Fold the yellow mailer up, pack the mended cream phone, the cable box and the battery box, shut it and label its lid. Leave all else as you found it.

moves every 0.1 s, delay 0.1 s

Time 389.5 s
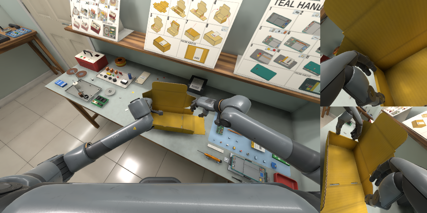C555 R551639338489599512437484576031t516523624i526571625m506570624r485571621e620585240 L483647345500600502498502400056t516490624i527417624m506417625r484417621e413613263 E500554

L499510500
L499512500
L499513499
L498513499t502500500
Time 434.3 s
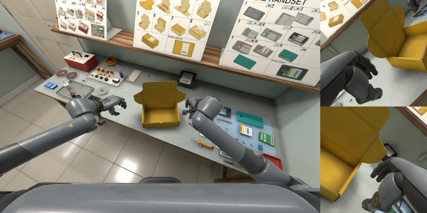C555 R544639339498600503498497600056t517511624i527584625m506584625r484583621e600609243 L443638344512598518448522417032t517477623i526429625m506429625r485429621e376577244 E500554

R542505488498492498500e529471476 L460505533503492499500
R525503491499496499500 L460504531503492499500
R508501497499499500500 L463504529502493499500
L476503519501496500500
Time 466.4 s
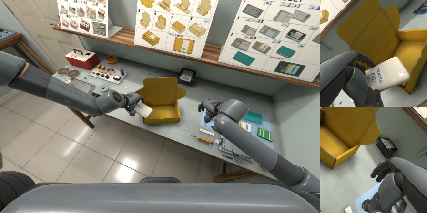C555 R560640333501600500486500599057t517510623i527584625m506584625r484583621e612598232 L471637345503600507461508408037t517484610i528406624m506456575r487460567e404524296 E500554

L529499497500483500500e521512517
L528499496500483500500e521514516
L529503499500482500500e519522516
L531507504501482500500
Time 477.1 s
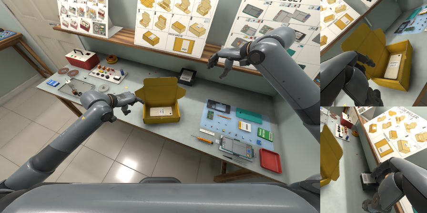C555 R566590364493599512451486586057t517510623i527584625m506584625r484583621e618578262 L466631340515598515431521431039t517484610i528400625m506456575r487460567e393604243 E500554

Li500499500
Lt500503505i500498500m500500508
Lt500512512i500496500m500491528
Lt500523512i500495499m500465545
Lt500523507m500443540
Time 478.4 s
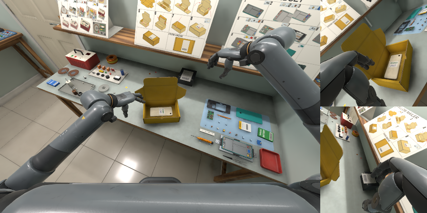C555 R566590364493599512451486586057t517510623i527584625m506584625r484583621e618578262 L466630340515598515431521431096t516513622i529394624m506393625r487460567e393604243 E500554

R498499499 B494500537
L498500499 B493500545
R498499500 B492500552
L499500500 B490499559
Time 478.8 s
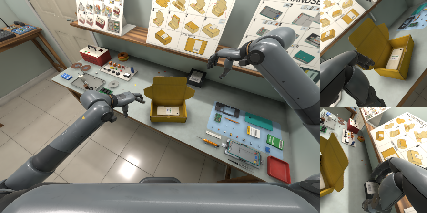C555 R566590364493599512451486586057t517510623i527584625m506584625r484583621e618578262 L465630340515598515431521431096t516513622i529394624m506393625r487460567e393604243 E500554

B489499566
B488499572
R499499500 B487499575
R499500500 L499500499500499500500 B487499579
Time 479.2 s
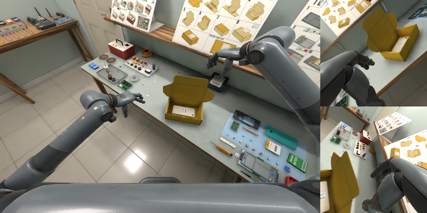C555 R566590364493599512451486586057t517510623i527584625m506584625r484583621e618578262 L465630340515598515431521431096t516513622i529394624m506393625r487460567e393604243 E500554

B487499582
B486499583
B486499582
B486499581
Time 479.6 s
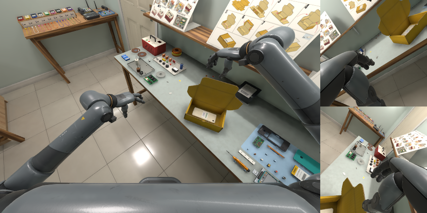C555 R566590364493599512451486586057t517510623i527584625m506584625r484583621e618578262 L465631340515598515432521430096t516513622i529394624m506393625r487460567e393604243 E500554

B487499579
B488499575
B488499570
B489499564
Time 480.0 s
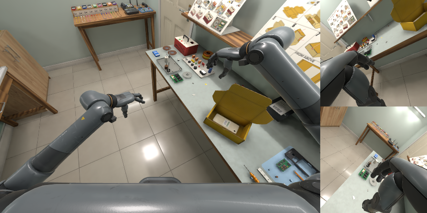C555 R566590364493599512451486586057t517510623i527584625m506584625r484583621e618578262 L465631340515598515432521430096t516513622i529394624m506393625r487460567e393604243 E500554

L501499500 B490499557
B491499549
R501500500 B493499540
R502500500 L501500500 B495499532
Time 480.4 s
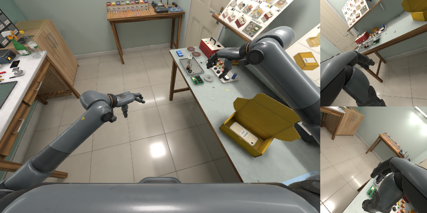C555 R566590364493599512451486586057t517510623i527584625m506584625r484583621e618578262 L465630340515598515432521430096t516513622i529394624m506393625r487460567e394604243 E500554

B496500522
B498500513
R502500499 L502500500500501500500
B504500499
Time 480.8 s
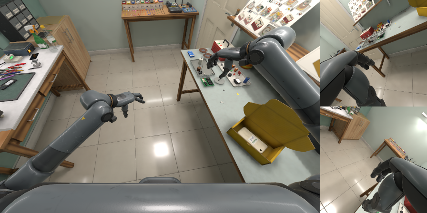C555 R566590364493599512451486586057t517510623i527584625m506584625r484583621e618578262 L465630340515598515432521430096t516513622i529394624m506393625r487460567e394604243 E500554

B510500497
B517500496
B523499495
B529499494
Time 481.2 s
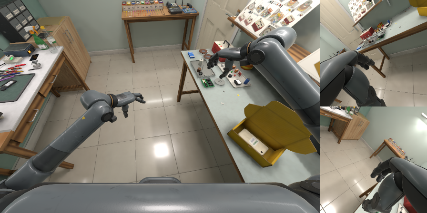C555 R566590364493599512451486586057t517510623i527584625m506584625r484583621e618578263 L466630340515598515431521431096t516513622i529394624m506393625r487460567e393604244 E500554

B535499495
B541500496
B546499494
B550499491
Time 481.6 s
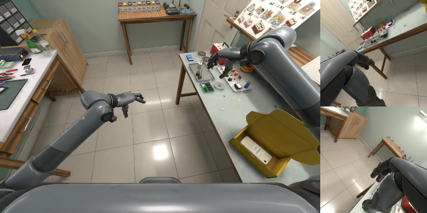C555 R566590364493599512451486586057t517510623i527584625m506584625r484583621e618578262 L466630340515598515431521431096t516513622i529394624m506393625r487460567e393604244 E500554

B554499491
B559499492
B563499491
B565499490
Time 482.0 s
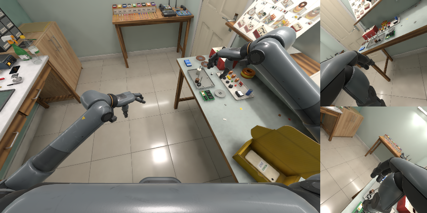C555 R566590364493599512451486586057t517510623i527584625m506584625r484583621e618578262 L466630340515598515431521431096t516513622i529394624m506393625r487460567e393604244 E500554

B567499490
B570499489
B571499489
B571499489
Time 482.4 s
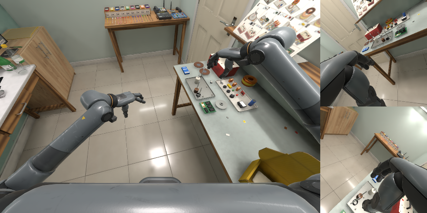C555 R566590364493599512451486586057t517510623i527584625m506584625r484583621e618578262 L466630340515598515431521431096t516513622i529394624m506393625r487460567e393604244 E500554

B572499489
B572499489
B571499489
B569499490
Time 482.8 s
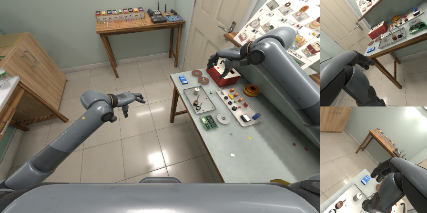C555 R566590364493599512451486586057t517510623i527584625m506584625r484583621e618578262 L466630340515598515431521431096t516513622i529394624m506393625r487460567e393604243 E500554

B567500490
B564500490
B561499489
B557499489
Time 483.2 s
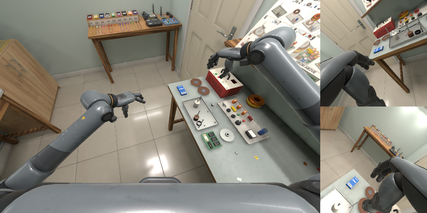C555 R566590364493599512451486586057t517510623i527584625m506584625r484583621e618578261 L466631340515598515431521431096t516513622i529394624m506393625r487460567e393604243 E500554

B553500492
B549500494
B544500492
B538500492
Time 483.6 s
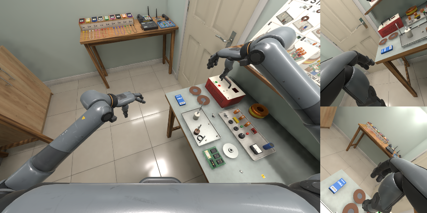C555 R566590364493599512451486586057t517510623i527584625m506584625r484583621e618578261 L466631340515598514431521431096t516513622i529394624m506393625r487460567e393604243 E500554

B533500494
B527500495
B521500496
B515500498
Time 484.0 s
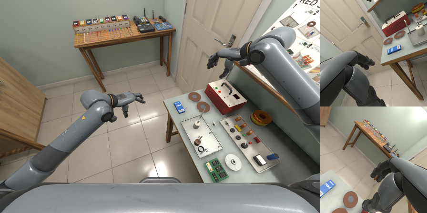C555 R566590364493599512451486586057t517510623i527584625m506584625r484583621e618578261 L466631340515598514431521431096t516513622i529394624m506393625r487460567e393604243 E500554

B508500498
hold
hold
hold
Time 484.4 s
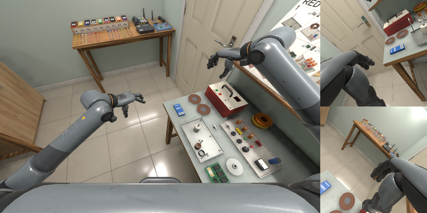C555 R566590364493599512451487586057t517510623i527584625m506584625r484583621e618578261 L466631340515598514431521431096t516513622i529394624m506393625r487460567e393604243 E500554

hold
hold
hold
hold
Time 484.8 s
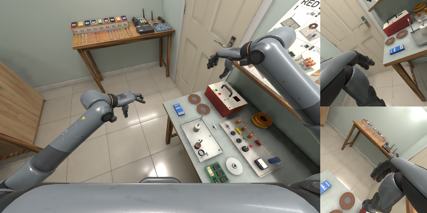C555 R566590364493599512451486586057t517510623i527584625m506584625r484583621e618578262 L466630340515598515431521431096t516513622i529394624m506393625r487460567e393604243 E500554

hold
hold
hold
L503501501500501500500t500497501i500501500m500501500
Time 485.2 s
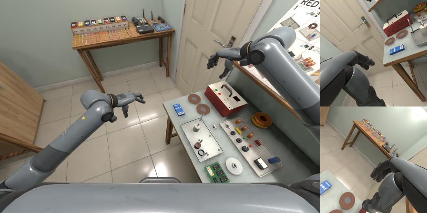C555 R566590364493599512451486586057t517510623i527584625m506584625r484583621e618578262 L466630340515598515431521431096t516513622i529394624m506393625r487460567e393604244 E500554

L521505507500508500500t500487502i499506501m500507500
L541509513500515501500t500482502i499511501m500512500
L550510517500518501500t500484501i499514501m500512500
L551511517500519501500t500489500i499512500m500512500
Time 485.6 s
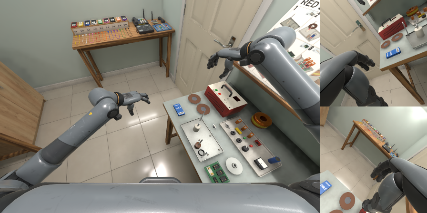C555 R567590364493599512451486586057t517510623i527584625m506584625r484583621e618578262 L475633343516598513423520439086t516502624i528401625m506399625r487460567e397605253 E500554

L550511516500519500500t500495500i499510500m500512500
L549511515500518500500t500492500i500503500m500504500
L545515514500513500500t501485499i500506500m500506499r500500497
L541519513500506500500t500501500i500501500m500502500r500499500
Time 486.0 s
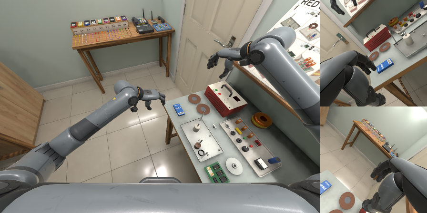C555 R566590364493599512451486586057t517510623i527584625m506584625r484583621e618578262 L497638350518598507409519463061t517491624i527414625m506413625r487460567e408604273 E500554

L538521513500502500500t500505500r500500501
L536522513
L536523513
L536524513
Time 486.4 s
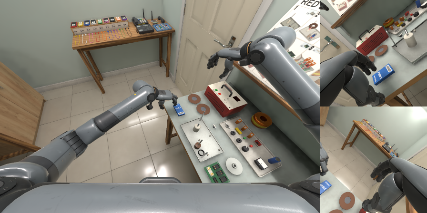C555 R566590364493599512451486586057t517510623i527584625m506584625r484583621e618578262 L514647356518598505407518468059t517491624i527415625m506415625r487460567e423605282 E500554

L536524513
L533522512
L520513507
L507504502501500500500
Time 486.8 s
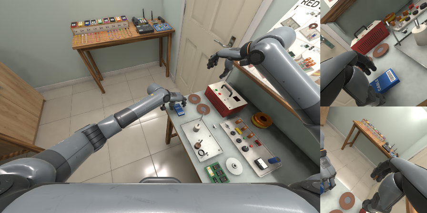C555 R566590364493599512451486586057t517510623i527584625m506584625r484583621e618578262 L530657361518598505407519468060t517491624i527415625m506415625r487460567e439604288 E500554

hold
hold
hold
hold
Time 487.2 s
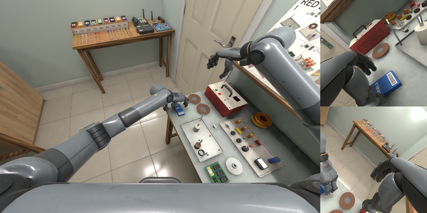C555 R567590364493599512451486586057t517510623i527584625m506584625r484583621e618578262 L532658362518598506407519468060t517491624i527415625m506415625r487460567e441604288 E500554

hold
L499500500
hold
hold
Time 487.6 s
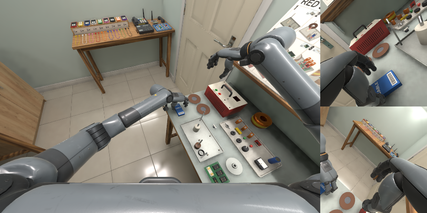C555 R566590364493599512451486586057t517510623i527584625m506584625r484583621e618578262 L531658362518598506407519468060t517491624i527415625m506415625r487460567e441604288 E500554

hold
L500504498499498505500
L501508496497497510500
L502511497496498511500
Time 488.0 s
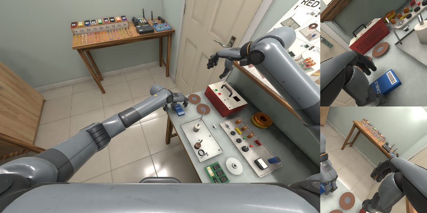C555 R566590364493599512451486586057t517510623i527584625m506584625r484583621e618578262 L531659362515599505407516467060t517491624i527415625m506415625r487460567e442604288 E500554

L502512499497499509500
L500507501498499506500
L500502500499500502500
hold
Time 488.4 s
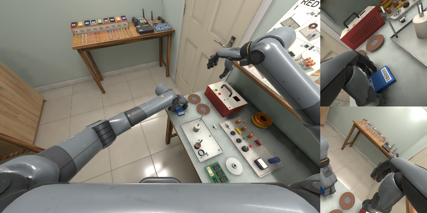C555 R566590364493599512451486586057t517510623i527584625m506584625r484583621e618578262 L531664361502600501407502464060t517492624i527415625m506415625r487460567e447602290 E500554

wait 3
L500501500
hold
L500502500
Lt500499500
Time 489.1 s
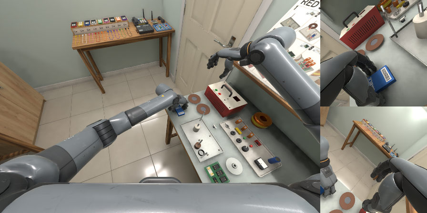C555 R566590364493599512451486586057t517510623i527584625m506584625r484583621e618578262 L531664361501600501407502465060t517492624i527415625m506415625r487460567e447602291 E500554

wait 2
Lt500495500i500504500m500505500
hold
Li500505500m500505500
Lt500495500i500505500m500505500
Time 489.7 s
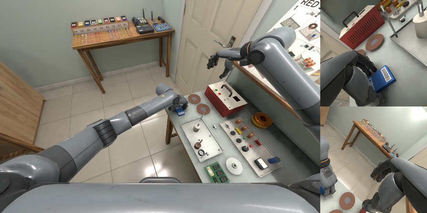C555 R566590364493599512451486586057t517510623i527584625m506584625r484583621e618578262 L531664361501600501407501465056t517491624i527418625m506419625r487460567e447602291 E500554

L500502500t500495500i500505500m500505500
Lt500495500i500505500m500505500
Lt500495500i500505500m500505500
Lt500495500i499506500m500505500
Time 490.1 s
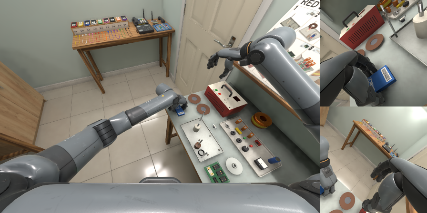C555 R566590364493599512451486586057t517510623i527584625m506584625r484583621e618578262 L531664361501600501407501465049t516489624i526424625m506424625r487460567e447602291 E500554

Lt500495500i499506500m500505500
L500503500t500494500i499506500m500505500
Li499506500m500506500
Lt500499500i499507500m500501500
L499502500t501495500i500503499m500502499r500500499
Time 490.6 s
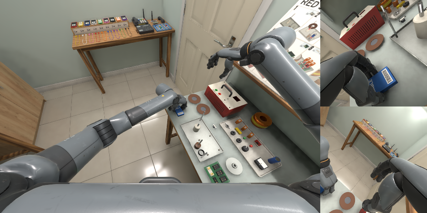C555 R566590364493599512451486586057t517510623i527584625m506584625r484583621e618578262 L531664361502600501407502465041t516488624i526430625m506430625r487460567e447602291 E500554

Lt501489499i500505498m500504498r500500497
Lt502483498i500507498m500507498
L499503499t501482498m500507498r500500497
Li499508498m500507498r500500497
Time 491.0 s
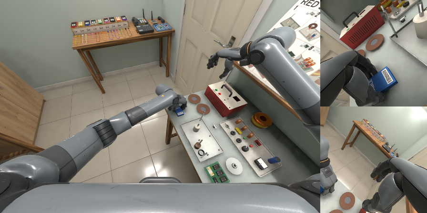C555 R566590364493599512451486586057t517510623i527584625m506584625r484583621e618578262 L531664361501600501407502465039t516487624i526431625m506431625r487460565e447602291 E500554

L500502500r500500497
Lm500508498r500500497
Lr500500497
hold
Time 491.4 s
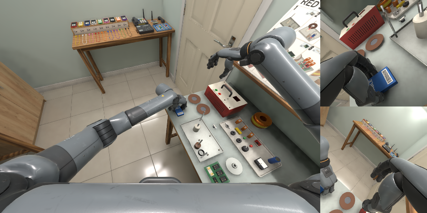C555 R566590364493599512451486586057t517510623i527584625m506584625r484583621e618578262 L531664361501600501407501465039t516487624i525431625m506431625r487460561e447602291 E500554

Lr500499497
hold
hold
L500497500500500499500r500499499
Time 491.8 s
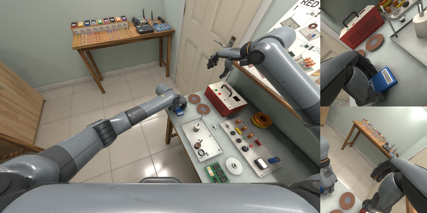C555 R566590364493599512451486586057t517510623i527584625m506584625r484583621e618578262 L531664361501600501407501464039t516487624i525431625m506431625r487459558e447602291 E500554

L499495500501500497500
L499492500503500494500
L498491499504500491500
L498490499504500490500
